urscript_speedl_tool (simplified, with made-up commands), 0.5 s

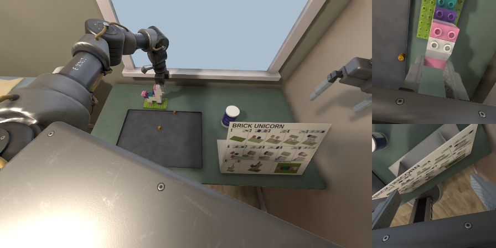R 456 316 274, 0 100 0, 92 0 -39, 110. L -138 589 626, 0 100 0, 8 0 100, 31. Head 23 58. Camera 743, 0 85 53, 100 0 0

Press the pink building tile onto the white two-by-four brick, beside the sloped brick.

right: speedl(in_tool([0.000, 0.000, 0.000, 0.00, 0.00, 0.00]), a=5)
right: rq_move(0)
left: speedl(in_tool([0.001, -0.001, -0.007, 0.00, 0.00, 0.00]), a=5)
left: rq_move(199)
set_head([0.00, 0.00])
